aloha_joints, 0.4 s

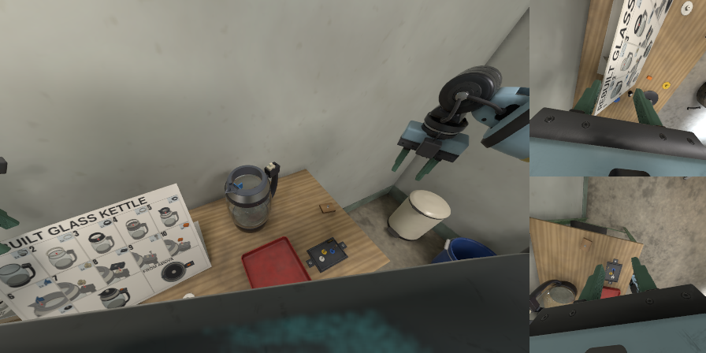R joints 95 74 -77 106 -89 101 -103, 398 -432 300, -1 -1 -100, -71 -71 1, 46. L joints 88 89 -70 115 94 -100 -39, 324 480 302, -2 0 -100, -90 -43 1, 56. Torso joints 514. Base. Camera 97 -11 640, 69 -8 -72, -12 -99 0
[1.538, 1.560, -1.225, 2.001, 1.645, -1.740, -0.678, 0.51, 1.653, 1.292, -1.339, 1.854, -1.546, 1.754, -1.793, 0.42, 0.514, 0.000, 0.000, 0.000]

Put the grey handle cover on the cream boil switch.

[1.538, 1.560, -1.224, 2.002, 1.646, -1.740, -0.678, 0.51, 1.653, 1.293, -1.339, 1.854, -1.547, 1.754, -1.793, 0.42, 0.514, -0.035, 0.063, 0.002]
